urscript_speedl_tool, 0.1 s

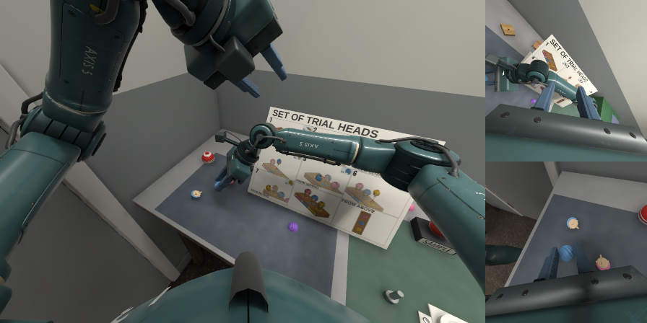R -73 386 338, -61 79 -9, -9 4 100, 30. L 40 77 294, 59 61 53, 78 -60 -17, 42. Base. Camera 472, 0 66 75, 100 0 0

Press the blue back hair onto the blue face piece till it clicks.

speedl(in_tool([-0.001, 0.087, 0.150, 0.04, 0.10, -0.21]), a=5) # right
rq_move(192) # right
speedl(in_tool([0.000, 0.000, 0.000, 0.00, 0.00, 0.00]), a=5) # left
rq_move(159) # left
set_base([0.000, 0.000, 0.00])
